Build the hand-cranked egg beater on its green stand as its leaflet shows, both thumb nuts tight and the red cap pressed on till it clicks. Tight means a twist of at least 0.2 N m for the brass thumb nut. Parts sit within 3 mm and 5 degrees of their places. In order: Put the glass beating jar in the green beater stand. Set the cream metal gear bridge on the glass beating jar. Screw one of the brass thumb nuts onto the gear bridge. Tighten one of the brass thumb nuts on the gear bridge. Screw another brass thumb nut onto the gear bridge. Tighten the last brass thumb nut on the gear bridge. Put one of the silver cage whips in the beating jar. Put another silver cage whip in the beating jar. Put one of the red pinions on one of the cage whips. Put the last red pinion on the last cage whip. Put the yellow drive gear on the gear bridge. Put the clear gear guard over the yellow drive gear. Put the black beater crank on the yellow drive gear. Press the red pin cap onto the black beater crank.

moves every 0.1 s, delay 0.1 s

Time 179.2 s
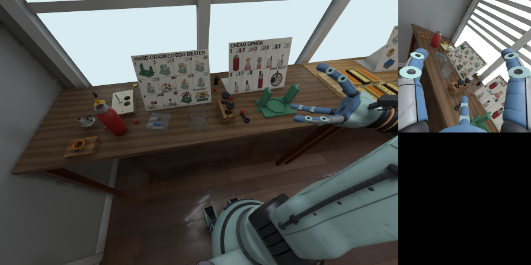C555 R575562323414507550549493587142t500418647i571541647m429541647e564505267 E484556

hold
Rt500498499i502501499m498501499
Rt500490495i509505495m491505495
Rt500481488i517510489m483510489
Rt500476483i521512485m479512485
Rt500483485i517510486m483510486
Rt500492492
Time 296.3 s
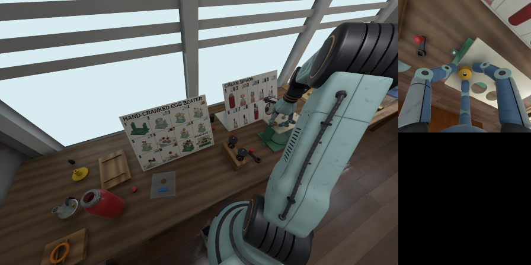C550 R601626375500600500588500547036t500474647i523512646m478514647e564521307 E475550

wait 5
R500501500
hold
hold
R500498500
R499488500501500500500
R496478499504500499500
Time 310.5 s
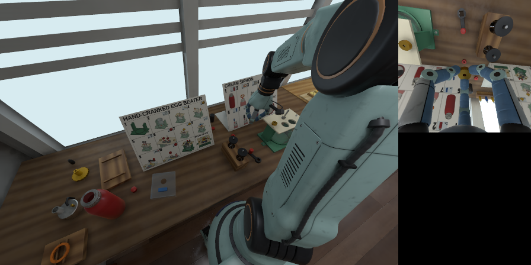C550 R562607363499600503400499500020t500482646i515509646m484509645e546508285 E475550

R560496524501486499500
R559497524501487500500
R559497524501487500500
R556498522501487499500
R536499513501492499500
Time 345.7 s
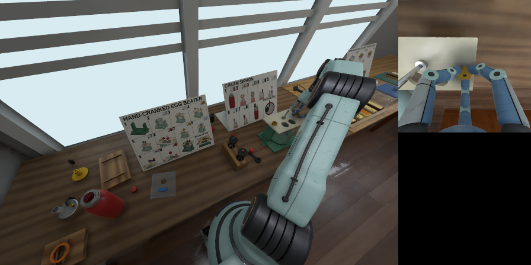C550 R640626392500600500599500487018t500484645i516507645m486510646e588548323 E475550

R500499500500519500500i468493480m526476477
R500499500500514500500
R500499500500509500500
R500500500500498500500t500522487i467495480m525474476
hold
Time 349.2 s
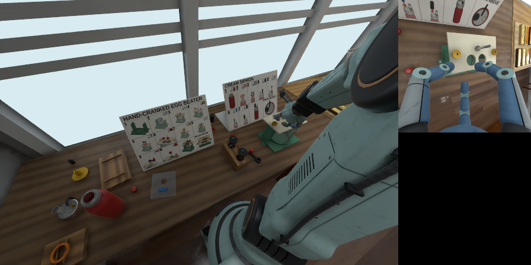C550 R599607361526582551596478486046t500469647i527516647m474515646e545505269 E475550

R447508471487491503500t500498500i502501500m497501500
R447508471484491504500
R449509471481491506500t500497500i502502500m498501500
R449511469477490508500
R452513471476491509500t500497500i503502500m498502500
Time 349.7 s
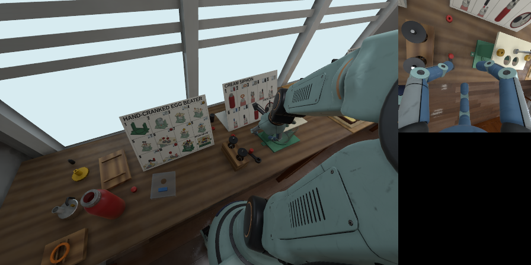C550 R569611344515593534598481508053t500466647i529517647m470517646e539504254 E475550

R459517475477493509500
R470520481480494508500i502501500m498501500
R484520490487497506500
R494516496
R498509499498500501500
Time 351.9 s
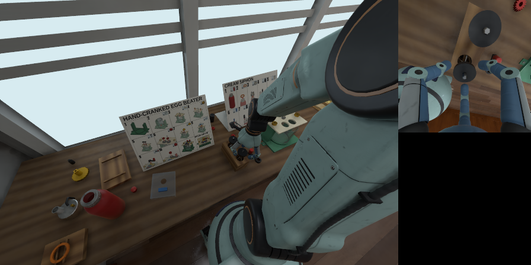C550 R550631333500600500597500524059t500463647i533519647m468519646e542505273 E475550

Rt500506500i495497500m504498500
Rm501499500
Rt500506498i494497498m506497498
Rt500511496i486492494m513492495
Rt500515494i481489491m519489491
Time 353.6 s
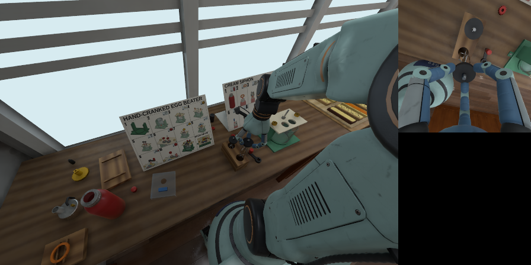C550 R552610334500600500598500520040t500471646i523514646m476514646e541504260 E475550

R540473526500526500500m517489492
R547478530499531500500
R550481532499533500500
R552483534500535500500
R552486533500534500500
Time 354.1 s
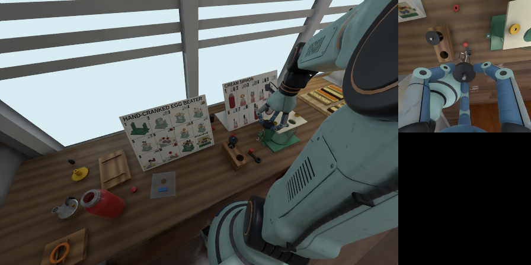C550 R575596348499600500595501468040t500471646i523514646m476514646e544505270 E475550

R552488533500534499500
R553488534500535499500
R553490534500534499500
R553494533500534499500
R546502529500530499500
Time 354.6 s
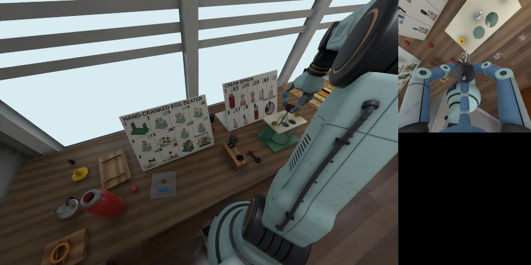C550 R603590366498600500557501418040t500471646i523514646m476514646e558512291 E475550

R538509524500525499500
R523514515500516499500
R511515507501508499500
R502510502
R499504500500500500500
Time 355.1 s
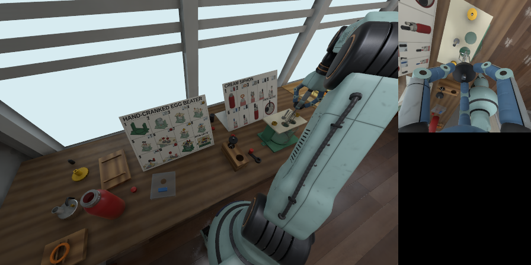C550 R617595375498600500528501404040t500471646i523514646m476514646e569521304 E475550

hold
hold
hold
R500499500
hold
hold
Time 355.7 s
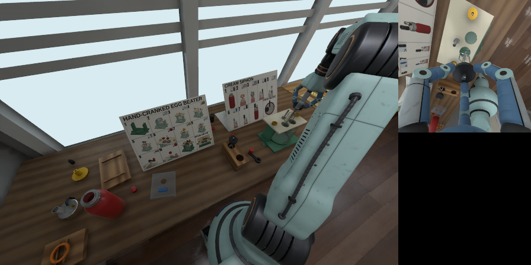C550 R617596375498600500528501404040t500471646i523514646m476514646e570521304 E475550

hold
R500506500
R501511500500501499500
R501514500
R500514500
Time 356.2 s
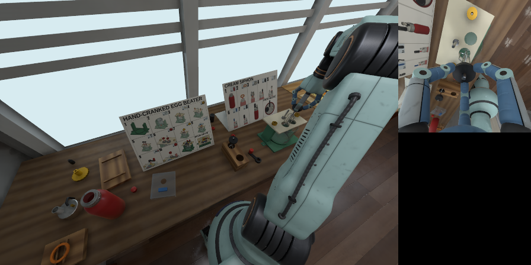C550 R618599375499600500527500404040t500471646i523514646m476514646e570521304 E475550

R500516499
R500517500
R500522500
R499528500
R499531499
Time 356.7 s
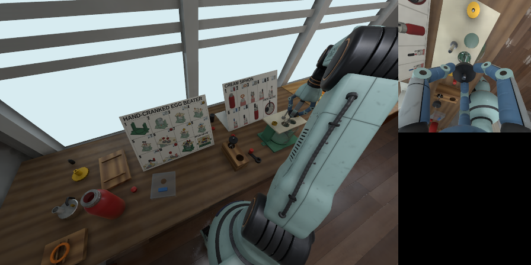C550 R618609375499600500527500404040t500471646i523514646m476514646e571522306 E475550

R500531499
R500526499
R500521500
R500514500
R500510500
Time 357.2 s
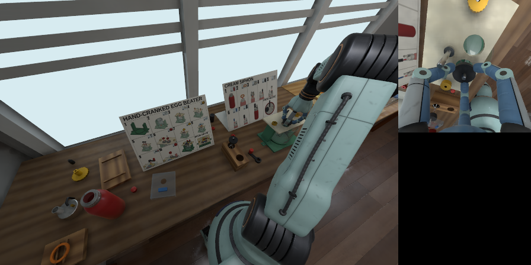C550 R617623375499600500527500404040t500471646i523514646m476514646e572525309 E475550

R500506500
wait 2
Rt500514495i484489493m517488492
Rt500511496i488492495m513491494
Rt500504499i496497499m505497499
Rt500499500i501501500m499501500
Rt500497500i503502500m497502500
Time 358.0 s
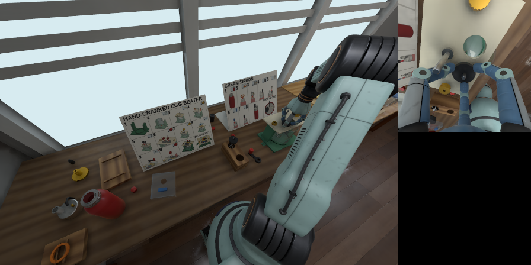C550 R617625375499600500527500404041t500471646i524513646m475514646e573526310 E475550

Rt500497500
hold
Ri502501500m499501500
Ri502501500m498501500
Rt500499500i502501500
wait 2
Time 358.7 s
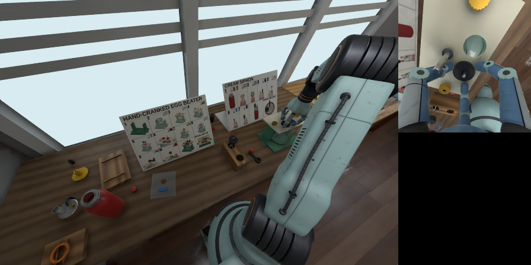C550 R617625375499600500527500404051t500466646i529516646m471517646e573526310 E475550

hold
R500488500
R498476499501500500500
R492472497505498498500
R483474494509495496500
R467479489515490492500
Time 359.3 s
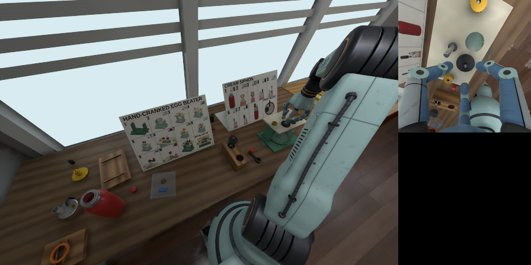C550 R615616374501600505529505404051t500466646i529516646m471517646e570522306 E475550

R453486483519485489500t500496500i504503500m496502500
R443492480517482489500
R441496479513482490500
R441500480507482492500
R441502481502481494500
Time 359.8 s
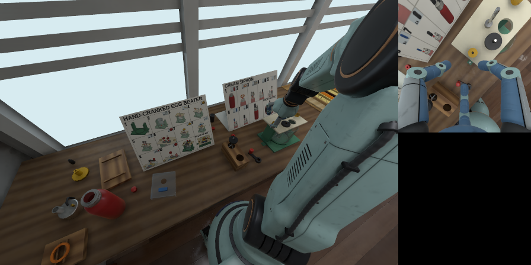C550 R592610367513593533555522419059t500463646i532519646m467518646e549507280 E475550

R441503483496481497500
R441505483490482499500
R442507484484482501500
R444511485480482502500
R453516488479484503500
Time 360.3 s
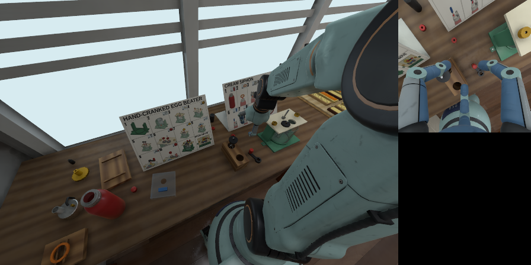C550 R556613356507597525582509444060t500462646i533519646m467519646e542504268 E475550

R462520490479487504500
R477520495485493504500
R490518498493497503500
R498511499
hold
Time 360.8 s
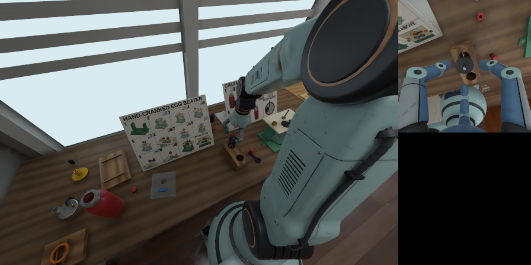C550 R542623351500600501590500457060t500462646i533519646m467519646e541507281 E475550

hold
hold
hold
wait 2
R500506500499501500500
R500512499499502500500
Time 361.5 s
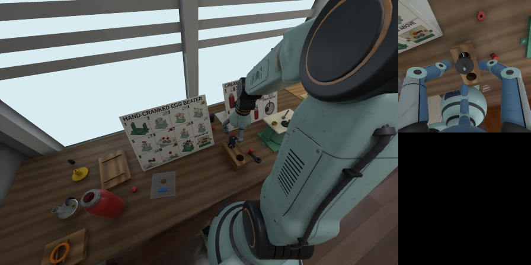C550 R542623352500600501590500457060t500462646i533519646m467519646e541507282 E475550

R500515499
R500514499500501500500
R500512500
R500510500
R500506500
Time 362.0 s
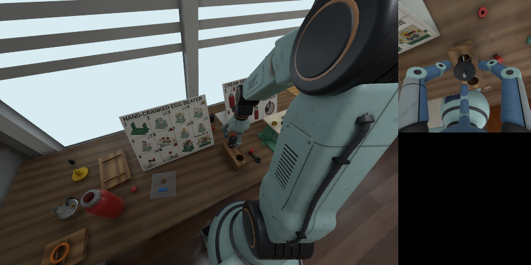C550 R542630351500600500589500455060t500462646i533519646m467519646e541509287 E475550

hold
hold
Rt500506500i496497500m505498500
Rt500501500i499499500m501500500
Rt500506499i492495499m508496499
Rt500505500i496498500m503498500
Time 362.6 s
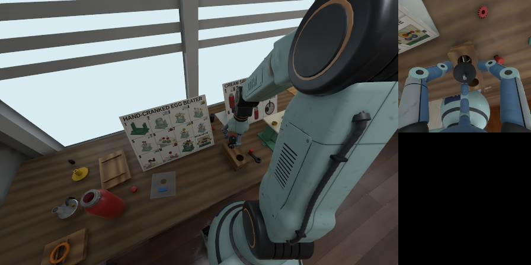C550 R542631351500600500589500455055t500465646i531518646m469518646e541509288 E475550

Rm503498501
Rt500504501i497498501m503498501
Rt500503500
Ri498499499m503498499
Rt500507497i491495496m510494496
Rt500513495i485491493m516491493
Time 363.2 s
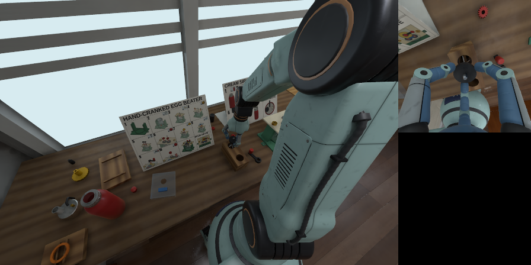C550 R542631351500600500589500455043t500471647i526515647m474515647e541509288 E475550

hold
Ri485491494m516491493
Rt500512495
hold
hold
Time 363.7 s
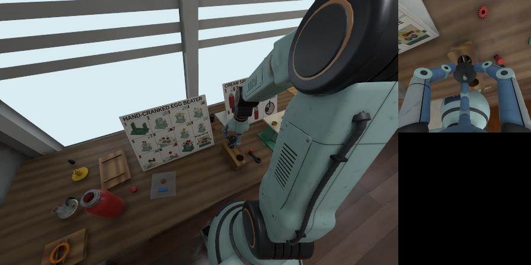C550 R542631351500600500589500455040t500473646i525514646m475514646e541509288 E475550

R500488500t500512495i484491493m516490493
R500474500t500513495i483491493
R500461500m517489492
R501455501
R507457503499496500500
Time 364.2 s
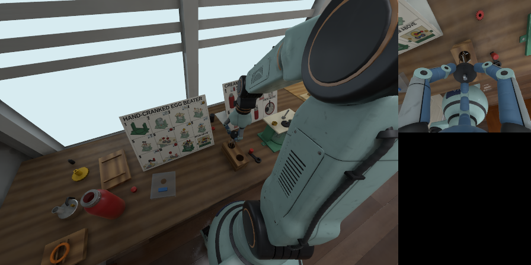C550 R542621351500600500589500455040t500473646i524514646m475514646e541507281 E475550

R516463505499492500500
R531470510499484499500
R544473514499477499500
R552478517498473500500
R556481518498471500500
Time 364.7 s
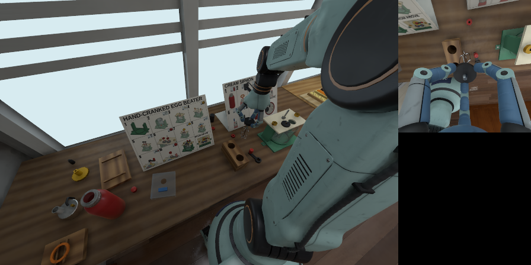C550 R557600356500600499598499481040t500473646i524514646m475514646e543506276 E475550

R558483518498470499500
R558484518499470499500
R557487518499470500500
R559488519498469500500
R559489519498469499500
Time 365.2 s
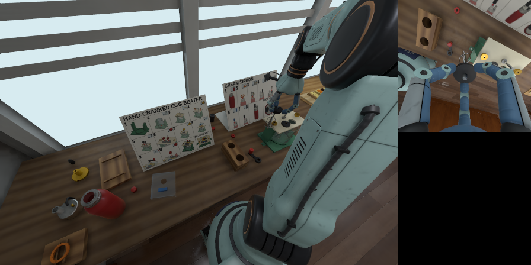C550 R589592366501600497593500536040t500473646i524514646m475514646e552510289 E475550

R558491519498470499500
R558494519499470500500
R558498520500470501500
R551506520501473501500
R541513518502478501500
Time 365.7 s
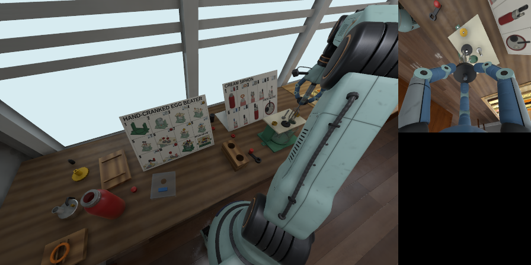C550 R620588376502600496560502580040t500473646i524514646m475514646e568521305 E475550

R523517511503487501500
R509517505502494500500
R502510502
R500503501501499499500
hold
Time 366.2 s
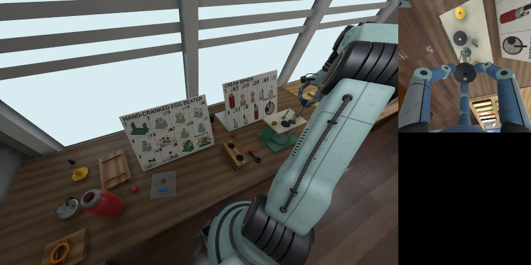C550 R629595380501600498545501589040t500473646i524514646m475514646e577529311 E475550

hold
hold
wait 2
R499505500
R499511500501499501500
R499514501
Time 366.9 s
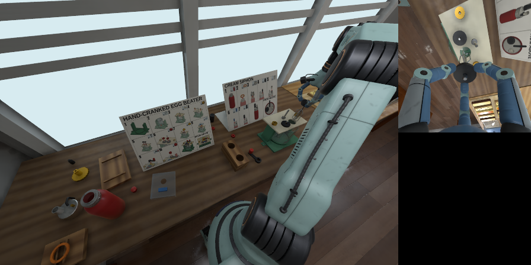C550 R629596380502600499544500590040t500473646i524514646m475514646e577528311 E475550

R500514500
R500516500
R499517500
R499522500
R500528500
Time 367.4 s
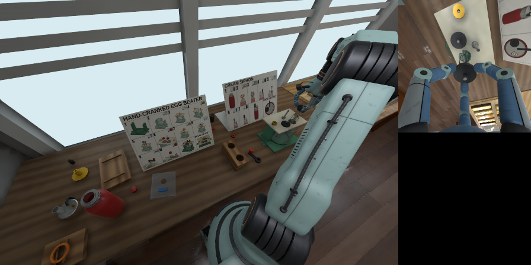C550 R629604381501600500544500590040t500473646i524514646m475514646e577529311 E475550

R500532499
R499532499
R499526499
R500520499
R500515500
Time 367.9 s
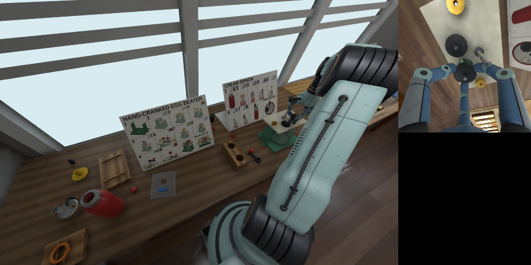C550 R628620380501600500544500590040t500473646i524514646m475514646e578531314 E475550

R500511500
R500506500
hold
hold
Rt500509497i488492495m513492495
Rt500503499i496497499m505497499
